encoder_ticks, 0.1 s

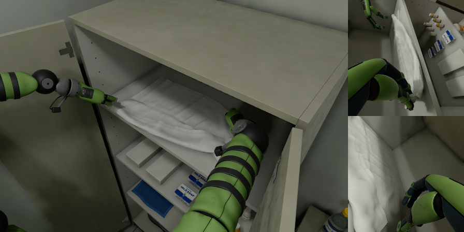R joints 2 21 10 81 15 30 -75, 767 -206 1314, 50 -2 -87, 52 80 29, 61, tips 15 3 145, 23 79 144, 6 79 144. L joints -10 -6 -5 115 -4 21 -84, 602 296 1301, 63 35 -69, -43 90 6, 0, tips 15 -36 146, 23 -50 143, 6 -51 143. Torso joints 536. Camera 209 -428 1924, 54 50 -68, 66 -75 -3
2069,2285,2161,2972,2214,2394,1199,61,15,3,145,23,79,144,6,79,144,1933,1980,1988,3354,2005,2289,1097,0,15,-36,146,23,-50,143,6,-51,143,536

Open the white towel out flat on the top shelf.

2011,2279,2088,2972,2187,2410,1381,61,15,3,145,23,79,144,6,78,144,1933,1980,1988,3354,2005,2289,1097,0,16,-51,144,21,-42,140,6,-47,142,536
